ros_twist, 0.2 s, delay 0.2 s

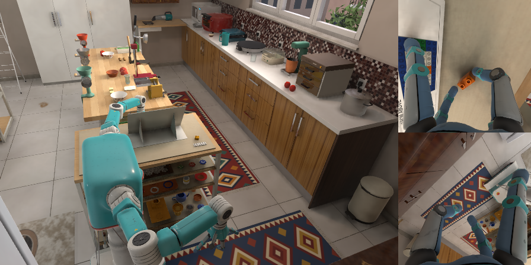R 358 -514 230, 1 0 -100, -7 100 0, 18, tips 0 -15 123, 95 0 110, 0 16 123, -96 0 108. L 299 754 31, -6 -22 -97, -82 57 -8, 42, tips 0 28 123, 92 0 112, 0 -28 123, -95 0 110. Base. Camera 23 -1069 1202, 32 76 -56, 93 -37 4

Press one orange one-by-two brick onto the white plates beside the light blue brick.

right_twist: {linear: {x: 0.000, y: 0.000, z: 0.000}, angular: {x: 0.00, y: 0.00, z: 0.00}}
right_gripper: {position: 0.019}
right_thumb: {thumb_x: 0.000, thumb_y: 0.000, thumb_z: 0.000}
right_index: {index_x: 0.000, index_y: 0.000, index_z: 0.000}
right_middle: {middle_x: 0.000, middle_y: 0.000, middle_z: 0.000}
right_ring: {ring_x: 0.000, ring_y: 0.000, ring_z: 0.000}
left_twist: {linear: {x: 0.000, y: 0.000, z: -0.002}, angular: {x: 0.00, y: 0.00, z: 0.00}}
left_gripper: {position: 0.024}
left_thumb: {thumb_x: 0.000, thumb_y: -0.032, thumb_z: -0.005}
left_index: {index_x: 0.000, index_y: 0.000, index_z: 0.000}
left_middle: {middle_x: 0.000, middle_y: 0.039, middle_z: -0.007}
left_ring: {ring_x: 0.005, ring_y: 0.000, ring_z: 0.005}
cmd_vel: {linear: {x: 0.000, y: 0.000}, angular: {z: 0.00}}
